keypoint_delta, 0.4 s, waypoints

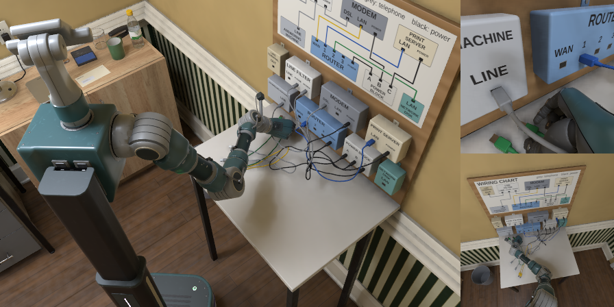R 131 1233 1174, 19 79 59, 97 -4 -26, 14, tips 16 26 124, 15 67 125, 6 44 74, -10 40 66, -21 39 59. Base. Camera 1248, -6 76 65, 100 8 0

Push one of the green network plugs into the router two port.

R500501500509500499493501503t499505500i500494501m500500500r500500499l500500500 B500500500
